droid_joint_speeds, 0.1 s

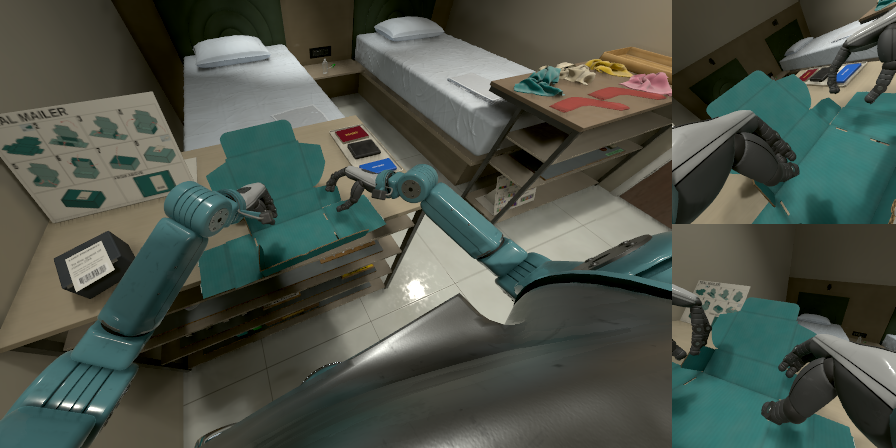R joints 10 37 -7 113 53 -47 28, 509 -223 116, 22 59 -77, 97 -5 23, 51, tips 15 14 124, 21 79 125, 4 80 125. L joints 48 9 -50 98 24 -75 39, 516 -48 126, 1 -23 -97, -92 38 -10, 5, tips 16 -34 125, 21 -53 126, 4 -57 126. Torso joints 315. Base. Head -27 53. Camera 131 -33 562, 53 -27 -80, -45 -89 0

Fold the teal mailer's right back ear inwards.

[-0.41, -0.12, 0.45, 0.10, 0.06, 0.37, 0.22, 0.48, 0.000, 0.000, 0.000, 0.000, 0.000, 0.000, 0.000, 0.000, 0.000, 0.00, 0.00, 0.00, 0.00, 0.00, 0.00, 0.00, 1.00, 0.000, -0.015, 0.000, 0.000, 0.000, 0.000, 0.000, 0.016, 0.000, 0.000, 0.000, 0.000, 0.00, 0.00, 0.00]
